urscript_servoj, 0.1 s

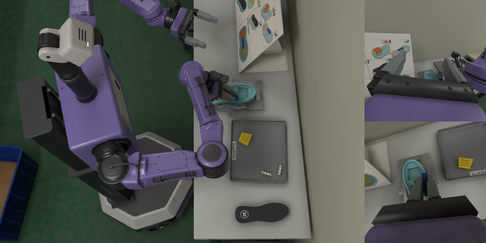R joints 91 18 80 108 13 118 73, 502 -23 887, 58 -23 -78, -36 -93 1, 16. L joints 150 85 29 143 5 17 76, 483 143 1077, 76 -65 -11, -65 -76 -4, 94. Torso joints 689. Base. Camera 315 -665 2267, -1 40 -92, 95 -28 -13
servoj([1.5908, 0.3074, 1.3976, 1.8875, 0.2201, 2.0621, 1.2663]) # right
rq_move(212) # right
servoj([2.6122, 1.4920, 0.5020, 2.4963, 0.0945, 0.2991, 1.3220]) # left
rq_move(0) # left
set_torso([0.689])
set_base([0.000, 0.000, 0.0000])

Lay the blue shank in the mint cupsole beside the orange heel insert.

servoj([1.5416, 0.2291, 1.3964, 1.8120, 0.2046, 1.9924, 1.2607]) # right
rq_move(225) # right
servoj([2.6097, 1.4901, 0.5044, 2.4964, 0.0906, 0.2992, 1.3268]) # left
set_base([0.000, 0.000, 0.0006])
